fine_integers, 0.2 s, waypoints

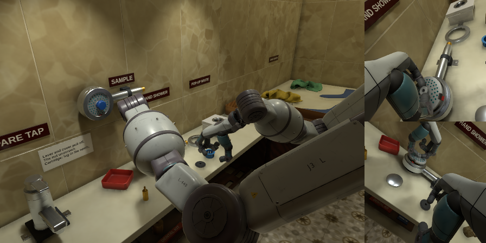R 602 61 867, 1 0 -100, 100 -1 1, 33, tips 24 22 137, 24 95 138, 9 55 92. L 825 168 868, -1 1 -100, -60 80 1, 7, tips 25 -38 134, 27 -74 135, 9 -55 81. Camera 226 749 1348, 55 -73 -39, -80 -60 -2
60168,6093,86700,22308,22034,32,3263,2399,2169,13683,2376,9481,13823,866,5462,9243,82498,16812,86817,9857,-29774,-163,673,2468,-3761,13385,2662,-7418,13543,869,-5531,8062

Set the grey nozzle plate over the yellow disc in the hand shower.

60169,6091,86703,22308,22032,32,3212,2391,2164,13683,2378,9480,13828,867,5464,9255,82466,16781,86154,9856,-29784,-155,0,2537,-4192,13217,2710,-7042,13365,870,-5529,8023
